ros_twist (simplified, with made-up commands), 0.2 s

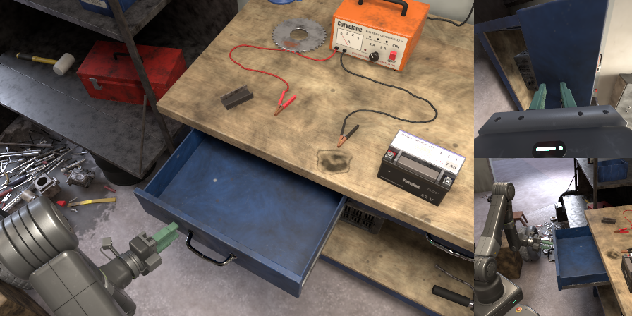R 58 483 36, 79 55 -26, 21 15 97, 28. Camera 215 -21 1026, 5 57 -82, 97 -23 -10

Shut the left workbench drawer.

twist: {linear: {x: 0.161, y: 0.156, z: -0.001}, angular: {x: 0.00, y: 0.00, z: 0.00}}
gripper: {position: 0.028}
